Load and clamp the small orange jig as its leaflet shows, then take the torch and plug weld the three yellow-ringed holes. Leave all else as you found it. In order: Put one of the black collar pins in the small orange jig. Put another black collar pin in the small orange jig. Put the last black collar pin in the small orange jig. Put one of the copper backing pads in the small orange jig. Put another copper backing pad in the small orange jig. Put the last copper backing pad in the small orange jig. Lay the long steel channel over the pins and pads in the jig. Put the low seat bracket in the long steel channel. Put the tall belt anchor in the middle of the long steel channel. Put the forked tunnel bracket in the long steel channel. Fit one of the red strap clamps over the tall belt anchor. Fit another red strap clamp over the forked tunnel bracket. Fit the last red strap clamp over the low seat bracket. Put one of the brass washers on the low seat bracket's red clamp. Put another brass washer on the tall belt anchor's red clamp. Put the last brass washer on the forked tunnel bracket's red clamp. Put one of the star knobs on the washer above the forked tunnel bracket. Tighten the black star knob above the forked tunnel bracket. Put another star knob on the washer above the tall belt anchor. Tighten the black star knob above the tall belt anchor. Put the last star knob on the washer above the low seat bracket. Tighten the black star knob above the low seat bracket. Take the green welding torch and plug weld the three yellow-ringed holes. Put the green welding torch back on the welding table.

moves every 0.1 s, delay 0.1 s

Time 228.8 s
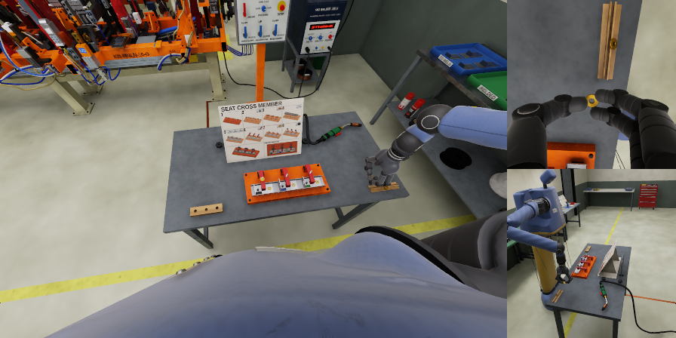C558 R637691358501600500514500401006t500483659i515514660m485509659e692553281 E492558

R433492503
R434493501
R434493500
R434492501
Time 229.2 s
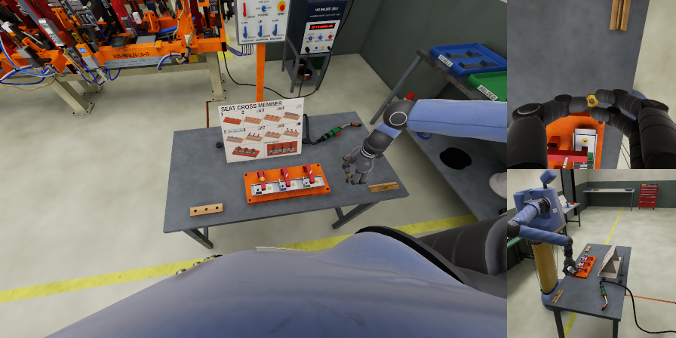C558 R609688359501600500514500401006t500483659i515514660m485509659e685553301 E492558

R433492502e469501556
R433493501e465500557
R433492501e461501556
R435493501e458504553
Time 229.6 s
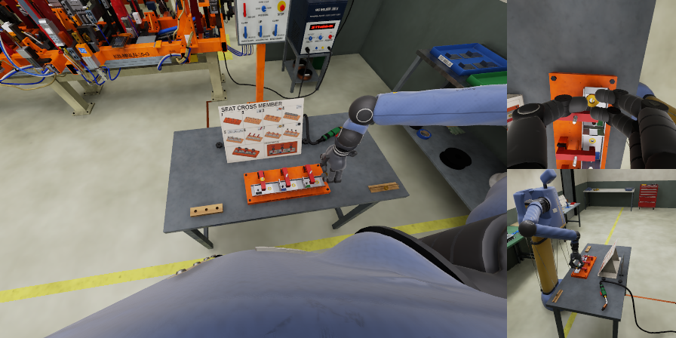C558 R581686360500600500514500401006t500483659i515514660m485509659e672554326 E492558

R435492501500499500500e453502553
R435493501e450502551
R441495501e455505542
R452500500e461507532
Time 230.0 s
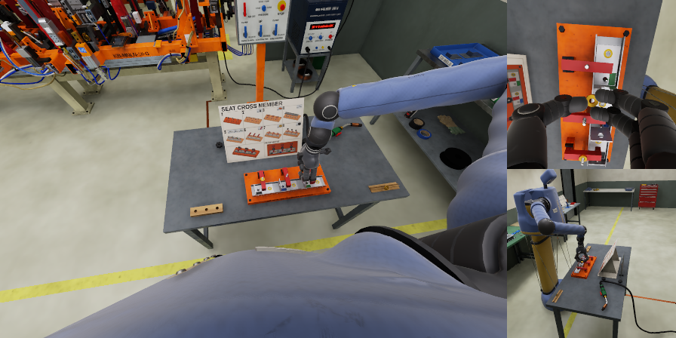C558 R554683360501600500515500401006t500483659i515514660m485509659e651554349 E492558

R471507499e477507518
R488512499
R498508499500500501500
hold
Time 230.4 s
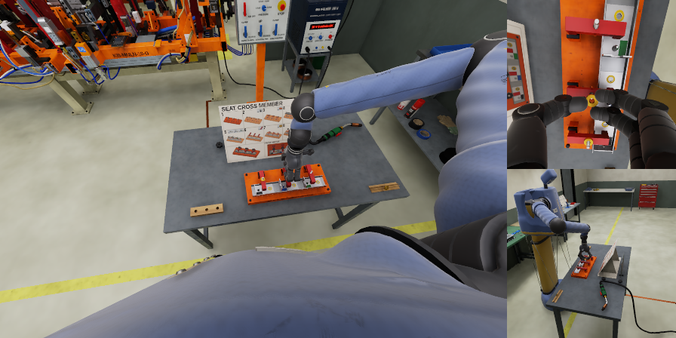C558 R541686360501600500515500401006t500483659i515514660m485509659e639557359 E492558

R499499499
hold
hold
hold
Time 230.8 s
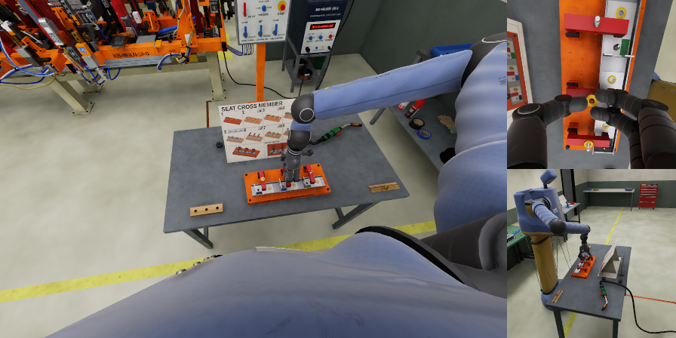C558 R541687361500600500515500401006t500483659i515514660m485509659e639558359 E492558

hold
hold
hold
hold
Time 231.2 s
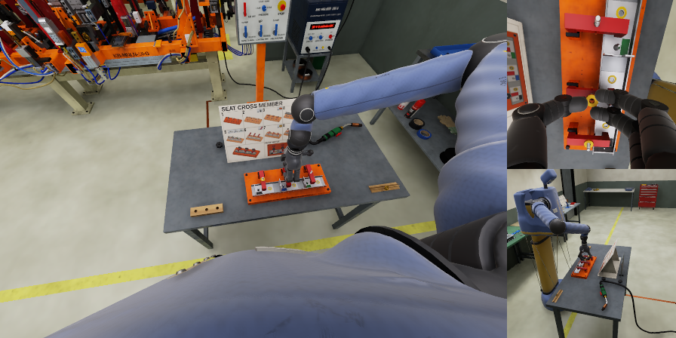C558 R541687360500600500515500401006t500483659i515514660m485509659e639558359 E492558

R500499499
hold
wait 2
R498501498
R498504498
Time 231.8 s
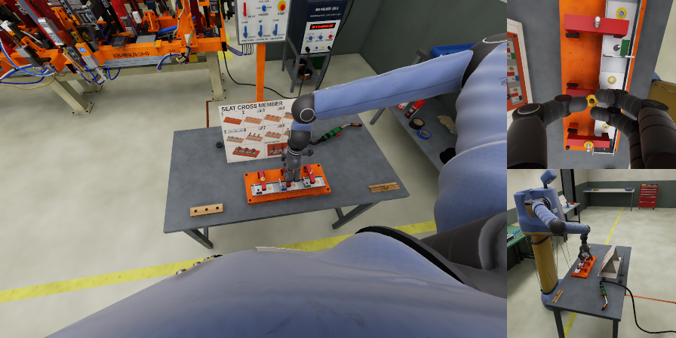C558 R541687361500600500515500401006t500483659i515514660m485509659e639558359 E492558

R499506498
R499506499
R499506499
R499506499
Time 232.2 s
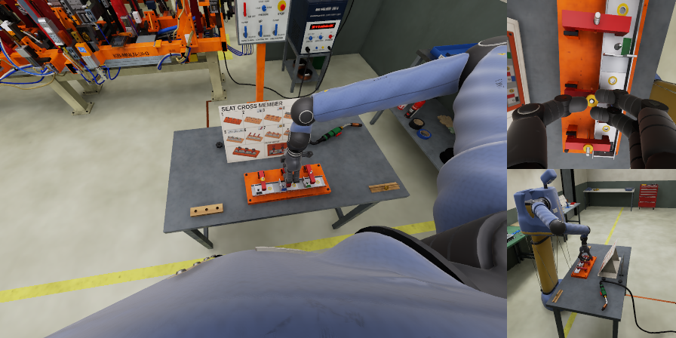C558 R541690360500600500515500401006t500483659i515514660m485509659e639560359 E492558

hold
hold
R499499499
hold
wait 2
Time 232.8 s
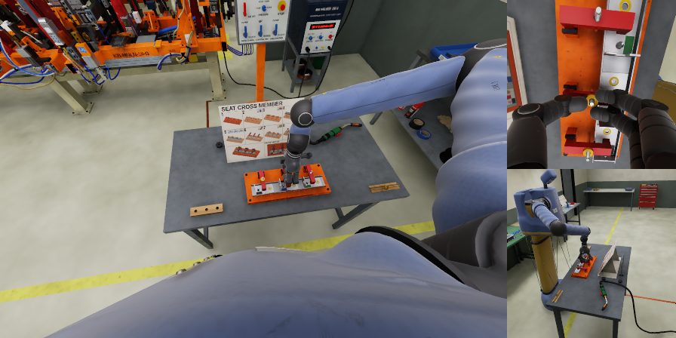C558 R541692360500600500515500401006t500483659i515514660m485509659e638561359 E492558

Rt500502499i500497499
Rt500501500i500499500
Rt500498500i500502500m500502500
Rt500497500i500503500m500503500
Rt500495500i500505500m500505500
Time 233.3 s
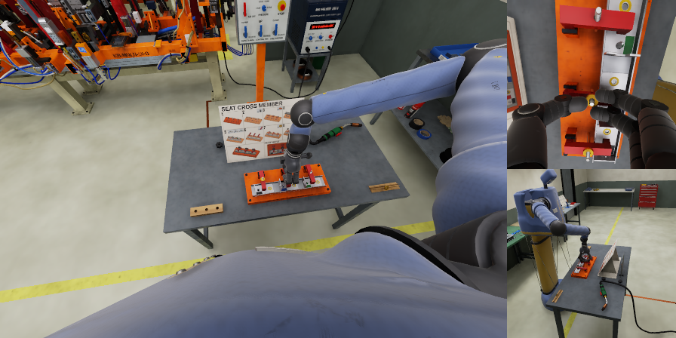C558 R541692360500600500515500401007t500482659i515515660m485509659e638561359 E492558

Rt500494500i500506500m500511500
Rt500497500
hold
Rm500504501
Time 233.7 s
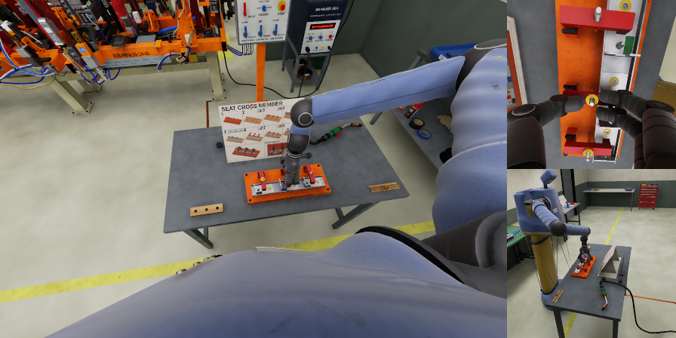C558 R541692360500600500515500401021t500477659i515521660m485519659e638561359 E492558

hold
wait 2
R499487499t500495500i500505500m500505500
R502475498500501500500
R515470497502506500500
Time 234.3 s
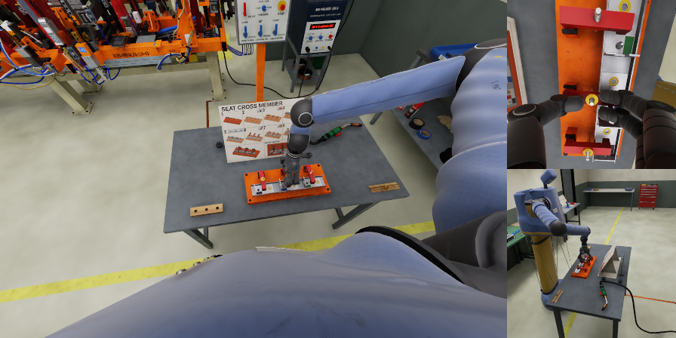C558 R541690360500600500515500401023t500476659i515522660m485522660e639560359 E492558

R531474494504511500500e538482472
R546487493505516501500e550484459
R555499492506520502500e556494446
R557505492507521503500e557502436
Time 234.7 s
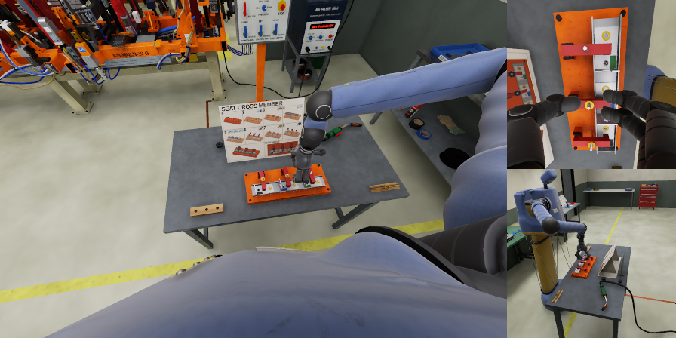C558 R553680359499600505501505400031t500472659i515526660m485526660e652553349 E492558

R555506492507520503500e554505432
R553505493506519503500e552504429
R551505492506519504500e547504424
R551505492506518504500e541503422
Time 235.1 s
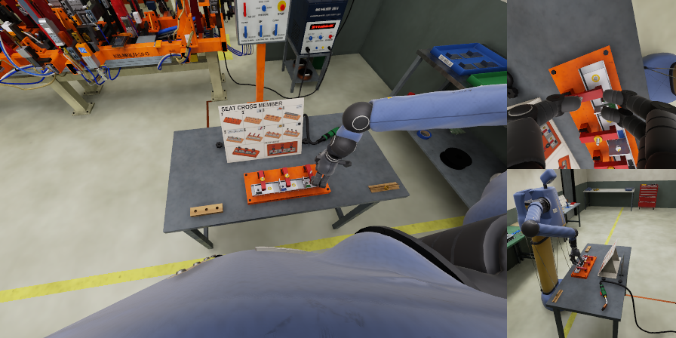C558 R576683357498599515471513405032t500472659i515526660m485526660e674554322 E492558

R551505492506518504500e538501421
R551505493507518505500e531500418
R552505493507519506500
R554505493507519507500
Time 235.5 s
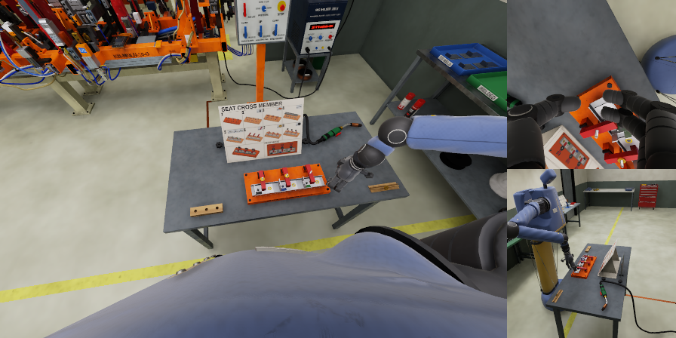C558 R598686355497597524446518418032t500472659i515526660m485526660e689555291 E492558

R556505493507519507500
R560506492507520508500e511494418
R563506492507521509500e506495421
R565507492508522510500e502496426
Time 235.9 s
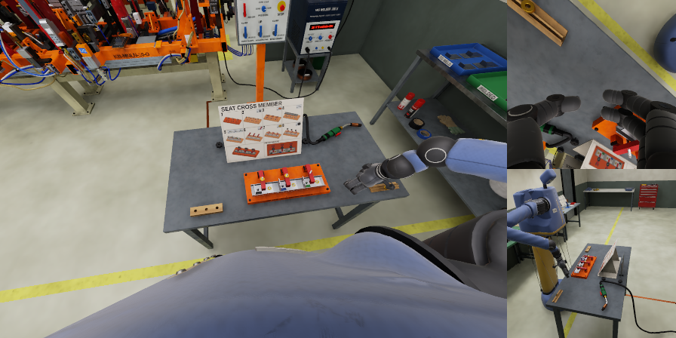C558 R622689352495594533424518438032t500472659i515526660m485526660e696553259 E492558

R565507492508521511500e498495435
R564507491507520512500e495499443
R560506492507520511500e495499454
R552509493506517510500e496502466
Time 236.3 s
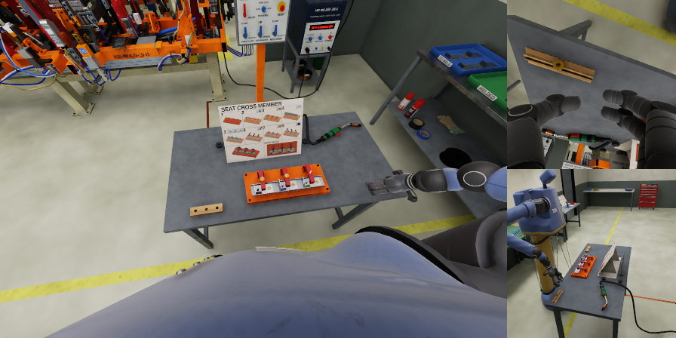C558 R649693350493590544406509466032t500472659i515526660m485526660e695551232 E492558

R540509495505513508500e497503479
R523512498503507504500e500502496
R509513499502503501500e502497513
R500509500e502498513
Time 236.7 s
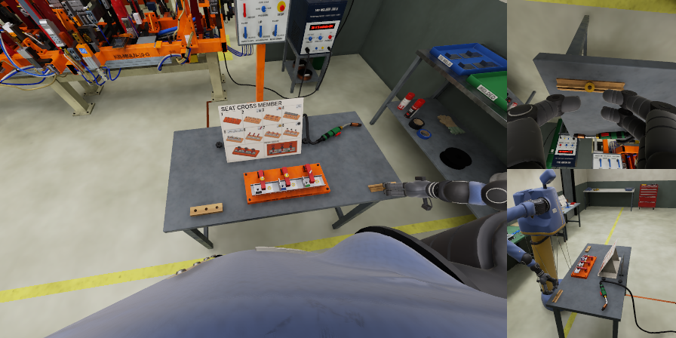C558 R667696348492586551401500485032t500472659i515526660m485526660e694551223 E492558

Re501500507
hold
hold
hold
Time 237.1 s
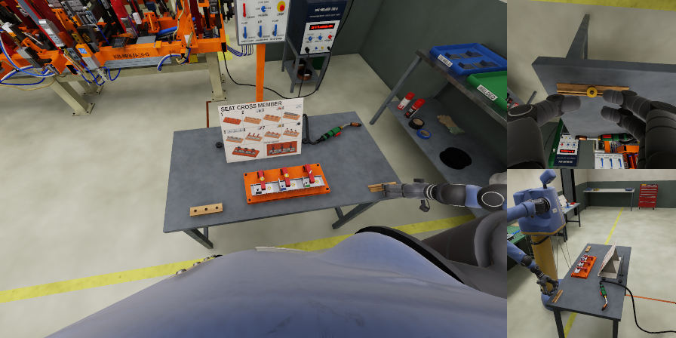C558 R667699348492585551401500485032t500472659i515526660m485526660e695551225 E492558

hold
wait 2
R498498500
hold
R499499500
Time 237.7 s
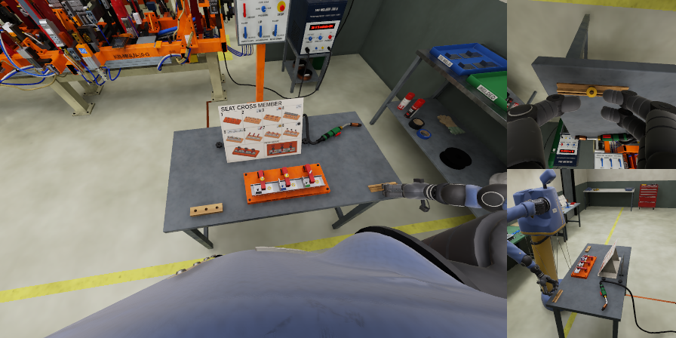C558 R667699348493585551401500485032t500472659i515526660m485526660e695551226 E492558

hold
hold
R500504502500502500500e502497516
R501511504500503500500e505492528
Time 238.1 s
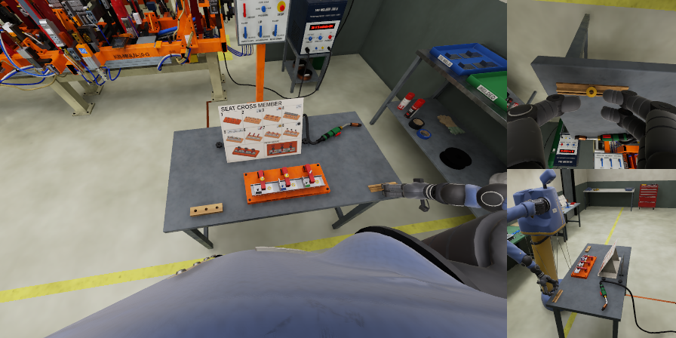C558 R667699348492585551401500485032t500472659i515526660m485526660e695551226 E492558

R500514507e504494536
R498514508500501500500e504497534
R498511507e503499529
R498508505e502500523
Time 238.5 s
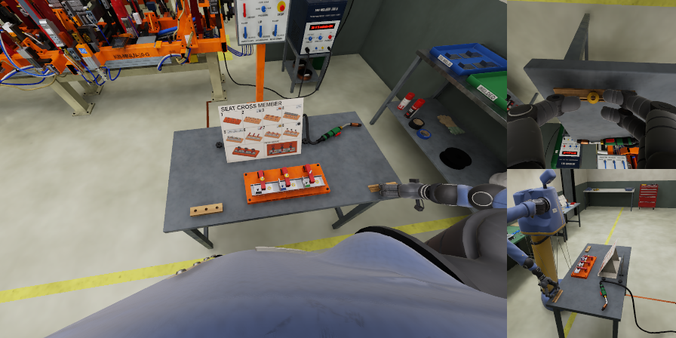C558 R667705351494586551401500488032t500472659i515526660m485526660e696548238 E492558

Re500501514
hold
hold
Ri500501500
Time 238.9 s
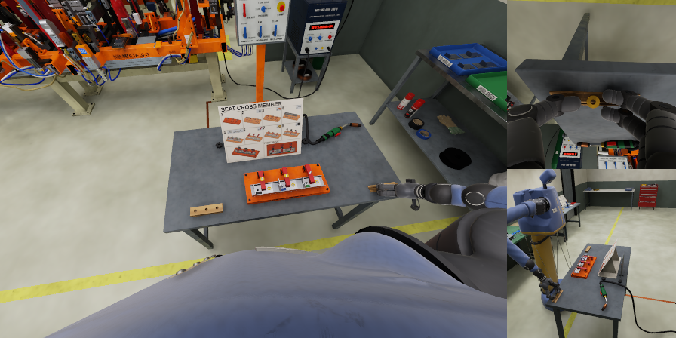C558 R667708352494586551401500488031t500472659i515526660m485526660e696548243 E492558

Rt500506500i500496500m500496500
Rt500507500i500495500m500495500
Rt500505500m500495500
Rt500503500i500495500m500495500
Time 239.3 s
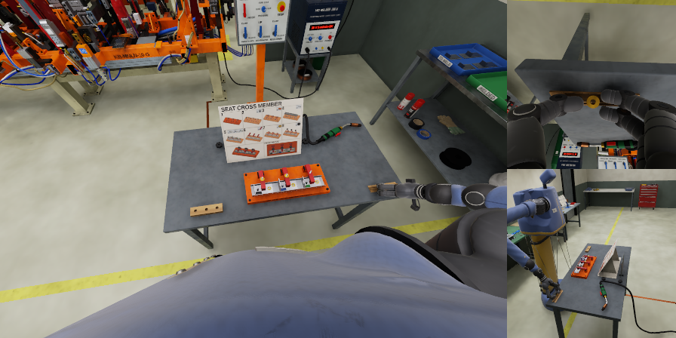C558 R667708352494586551401500488023t500477658i515523660m485523660e696548243 E492558

Ri500496500m500495500
Rt500502500i500496500m500495500
Rt500503500i500496500m500495500
Rt500503500i500496500m500495500
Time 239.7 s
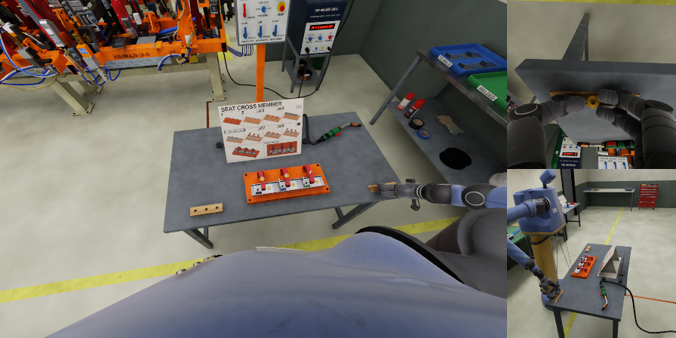C558 R667708352494586551401500488016t500479658i515518660m485517660e696548243 E492558

Rt500504501i500496501m500495500
Ri500496501m500495500
Rt500504500i500495500m500495500
R499500500t500499500i500494500m500495500
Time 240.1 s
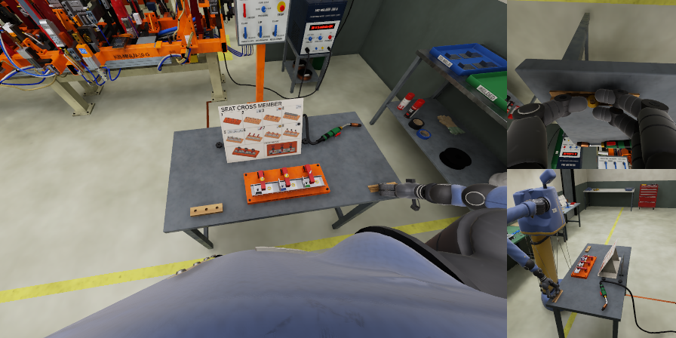C558 R667708352494586551401500488008t500482659i515514661m485512661e696548243 E492558

Ri500494499m500495499
Ri500494499
Rt500503499i500498499m500499499
Rt500505498i500498498m500498499
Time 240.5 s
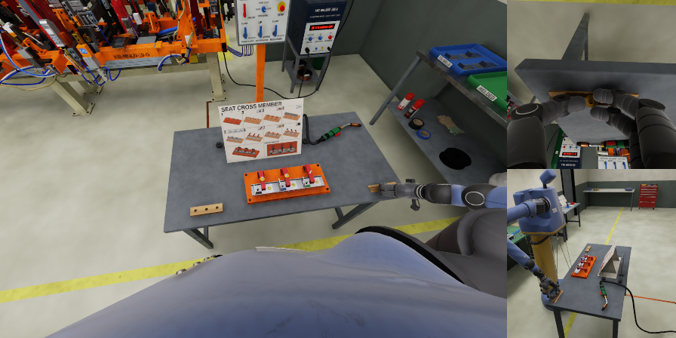C558 R667708352494586551401500488007t500480659i515511661m485509660e696548243 E492558

Ri500497498
Ri500497498
hold
hold
R499493500
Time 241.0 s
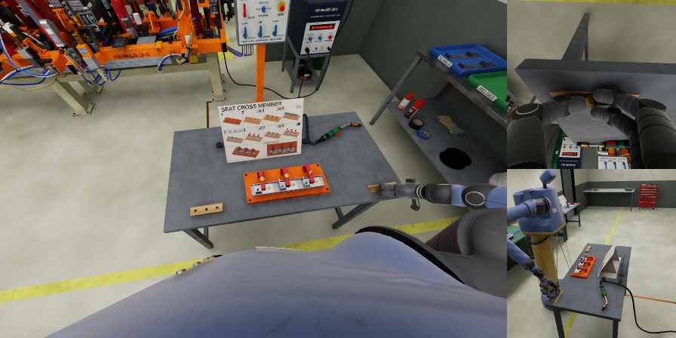C558 R667708352494586551401500488007t500481659i515512661m485510660e696548243 E492558

R497485500500499499500
R488478501499495497500
R475476502497490494500
R458479506494483490500
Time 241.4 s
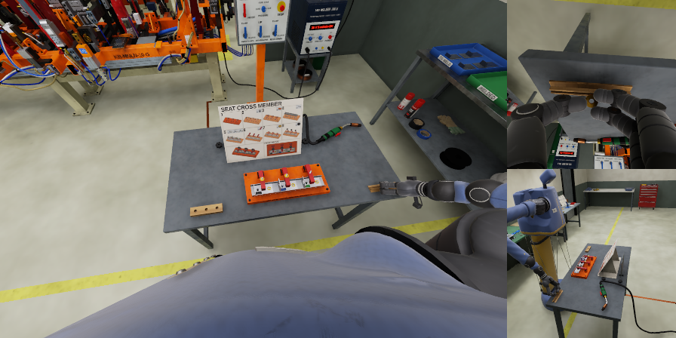C558 R664702352494586550401503484007t500481659i515512661m485510660e696547239 E492558

R444484509492477487500e501506531
R435487510491473486500e500511542
R433487510491472486500e499514550
R431486510490470487500
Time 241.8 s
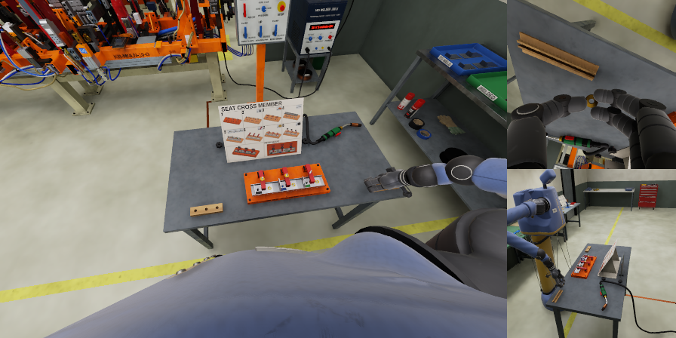C558 R641695356495592539414516451007t500482659i515512661m485510660e696548249 E492558

R431486510490470488500
R432485510490470489500
R435486509490470490500
R437487509490471492500
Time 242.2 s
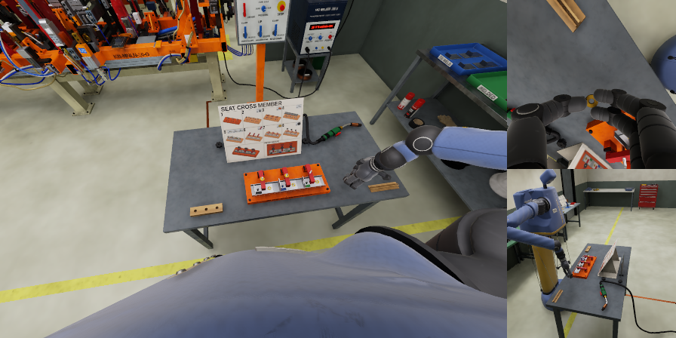C558 R614690359497597525446519418007t500482659i515512661m485509660e693554275 E492558

R439487508490472493500
R440488508490473494500e466508579
R440487508490473495500
R443489508491474495500
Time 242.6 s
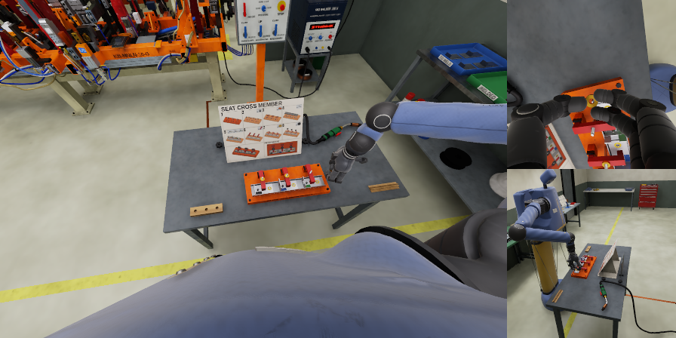C558 R589685363498599511484511402007t500482659i515512661m485509660e682559306 E492558

R450493506492477497500
R463499505493483498500
R480507502496491499500
R492511499
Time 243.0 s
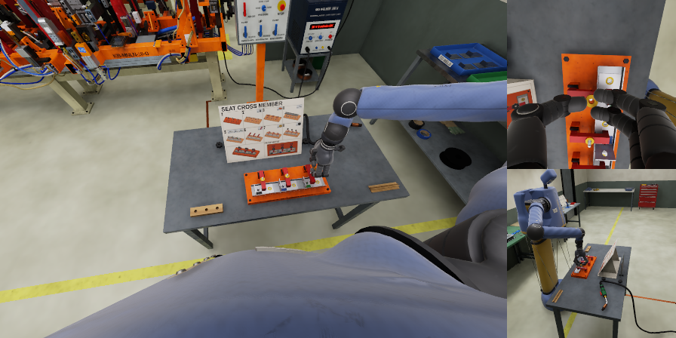C558 R571684365500600500514500401007t500482659i515512661m485509660e668562330 E492558

R499507498500499500500
hold
hold
R498498499
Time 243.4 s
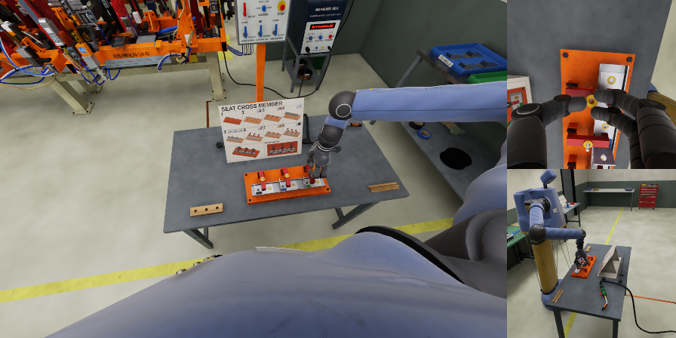C558 R571687365500600500515500401007t500482659i515512661m485509660e665563333 E492558

hold
hold
hold
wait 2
R499498498
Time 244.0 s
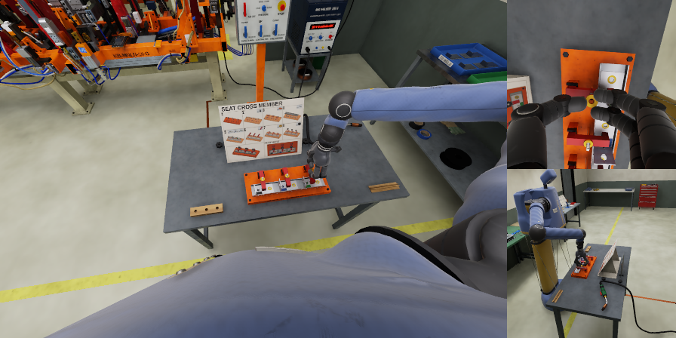C558 R571687365500600500515500401007t500482659i515512661m485509660e665563333 E492558

hold
hold
R500499499
hold
hold
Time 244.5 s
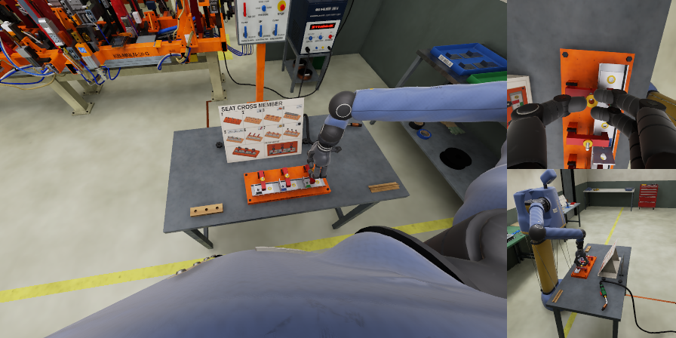C558 R571687365500600500515500401007t500482659i515512661m485509660e665563333 E492558

R498499499501500494500e487493517
R498500499502500488500e472487535
R497501500501500489500e472487533
R498502500500500494500e483492518
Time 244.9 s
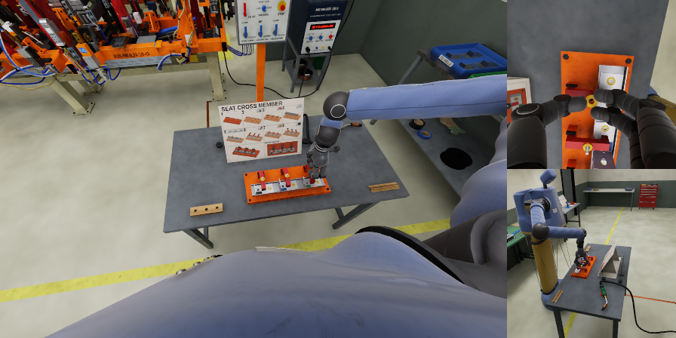C558 R570687365508600501515500401007t500482659i515512661m485509660e659561341 E492558

R500504498500500497500e492494509
R501505497e496495505
R500505498e497498503
R500507499
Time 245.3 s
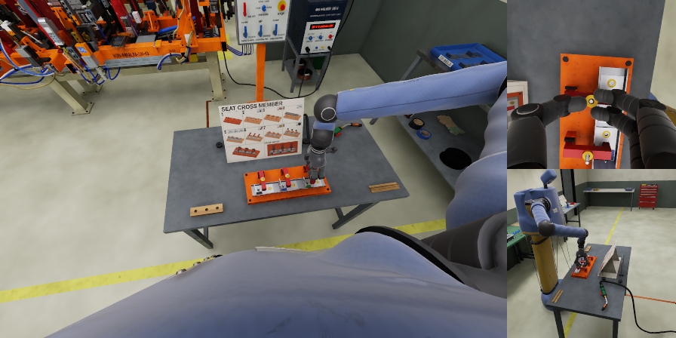C558 R571689365513599502515500401007t500481659i515512661m485509660e654557346 E492558

hold
hold
hold
Ri500498498m500499499
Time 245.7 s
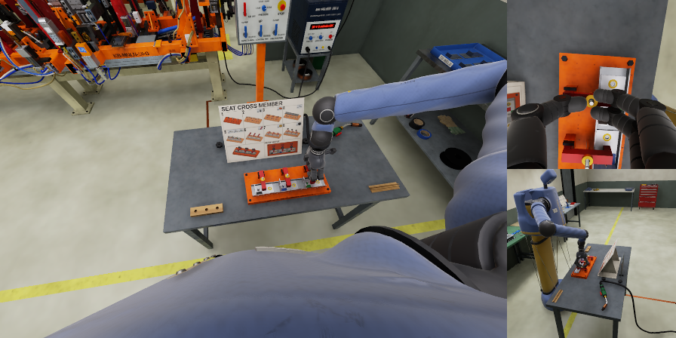C558 R571691365513599501515499401007t500481659i515512661m485509660e653558347 E492558

Rt500501499i500502499m500504500
Rt500497499i500507499m500510500
Rt500495500i500509500m500510500
R499499498t500495500m500510500
Rm500505500
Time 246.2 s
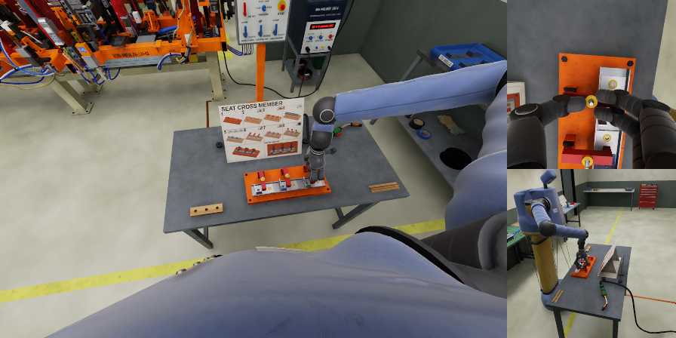C558 R571691365514599501515499401015t500479658i515517660m485517660e653558347 E492558

Rt500499500
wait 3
Rt500498502i500502502m500502502
Rt500486512i500515511m500515512
Rt500463520i500540520m500540520
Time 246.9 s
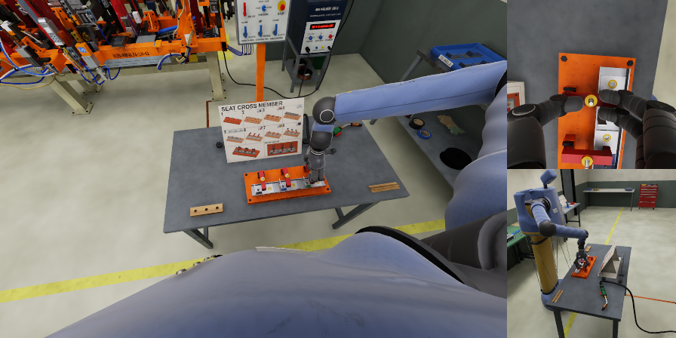C558 R571691365513599501515499401023t500476659i515522661m485522660e653558347 E492558

Rt500445517i500553517m500553517
Rt500444511i500549507m500556511
hold
Rt500480497i500516498
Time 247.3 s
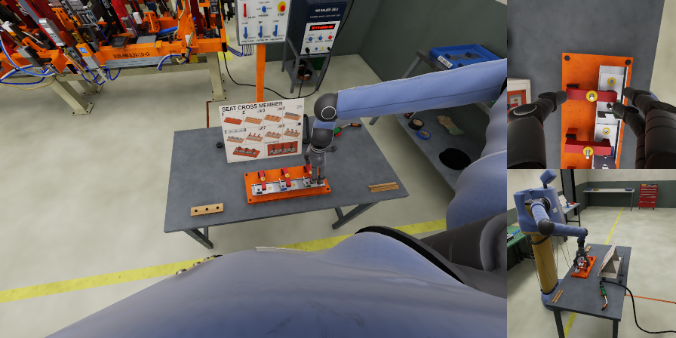C558 R571688366513599502515500401115t500431681i515573681m485564682e655557348 E492558

Rt500491497i500509498m500511497
Rt500494498m500507498
hold
R499493498t500507500i500493500m500493500
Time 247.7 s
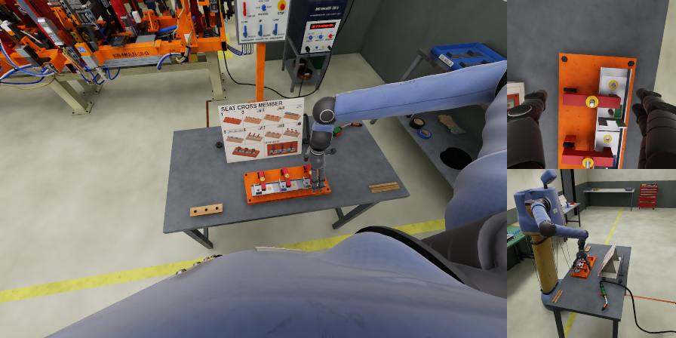C558 R571691364513599501515499401152t500410677i515589679m485588678e653558346 E492558

R499484499t500512500i500489500m500488500
R500475506t500512500i500489500m500489500
R502470519500500501500t500509499i500490499m500490499
R505475535t500507500i500490500m500489500e505485496
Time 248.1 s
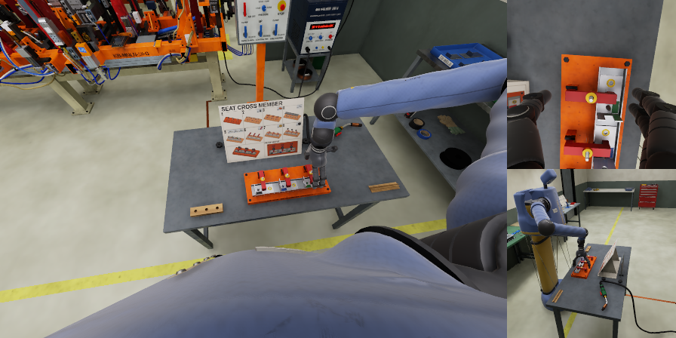C558 R571686365513599502515500401137t500419677i515579679m485579679e654555346 E492558

R507489549500501501500t500506500i500489500m500489500e500490501
R508501559500501502500t500506500i500489500m500488500e496497504
R508505562500500502500t500507500i500489500m500489500e493501507
R509504561500499502500t500507500i500489500m500489500
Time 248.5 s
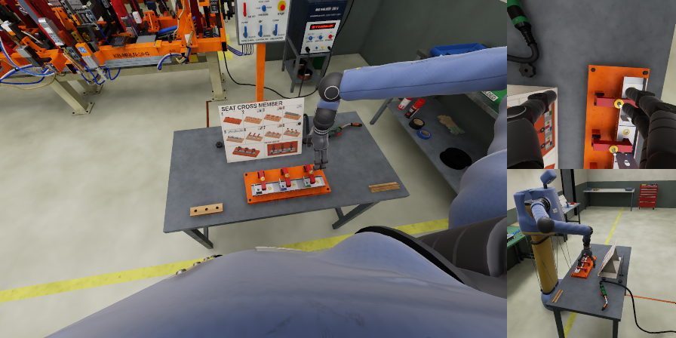C558 R574681385511599501514499401116t500427677i515567678m485566678e654551347 E492558

R509504560501500502500t500508500i500489500m500488500
R509503561501500502500t500508500i500489500m500488500e484503514
R508504561501500502500t500509500i500489500m500488500e482503515
R508505561501500502500t500509500i500488500m500488500e478505518
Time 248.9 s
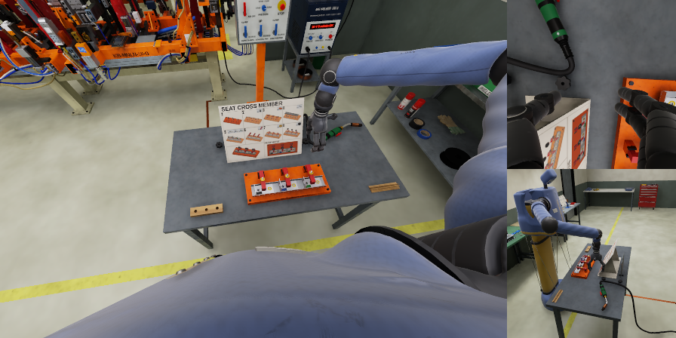C558 R578684411508600500515498401094t500437677i515554678m485552678e648552351 E492558

R509505561501500502500t500509500i500488500m500488500e476506518
R508503562502500502500t500509500i500488500m500488500e472507521
R507503562502500502500t500510500i500495500m500495500e467507523
R501506559501500502500t500511500i500494500m500495500
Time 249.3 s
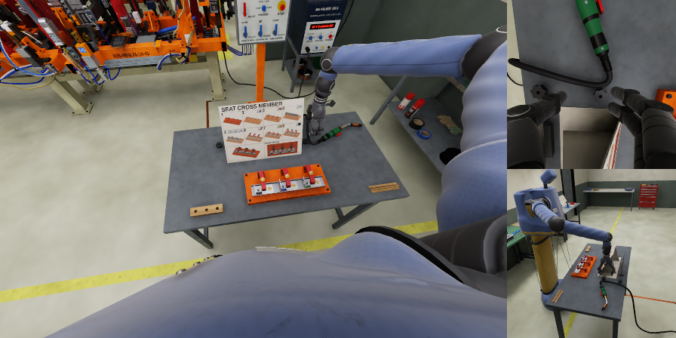C558 R582686437504600499515499401069t500447677i515540678m485538678e638553360 E492558

R490504558501500502500t500512500i500496500
R479506549502500502500t500508500i500499500m500499500
R469508533502500501500t500503499i500496499m500496499
R471510517t500503500i500498500m500499500
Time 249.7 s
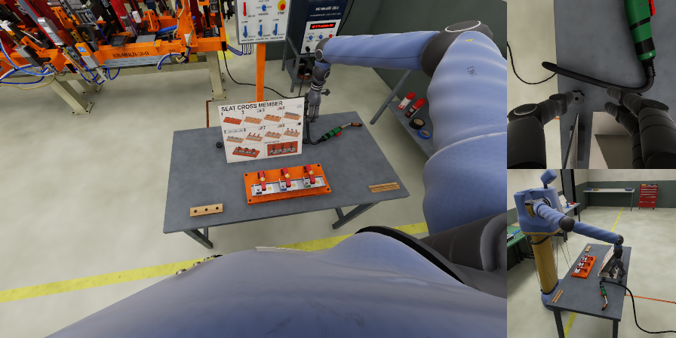C558 R579688460500600499515499401052t500460677i515535678m485534678e619557370 E492558

R481513505t500502500m500498500
R494512500501500500500t500506499i500497499m500497499
Rt500501500i500499500m500501500
R499500499t500502500i500501500
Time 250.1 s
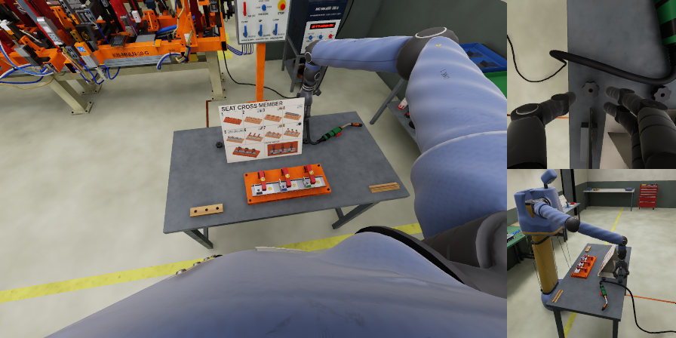C558 R572694465500600499515499401047t500463677i515533678m485532678e611562374 E492558

hold
Ri500501500
hold
hold
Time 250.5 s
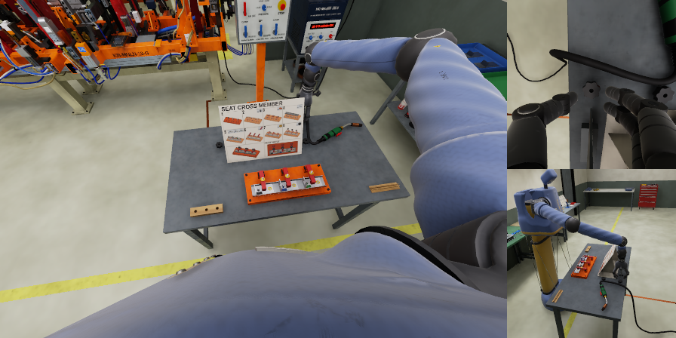C558 R571694465500600500515500401046t500465677i515533678m485533678e610562374 E492558

hold
R500509499
R501519501
R501522500
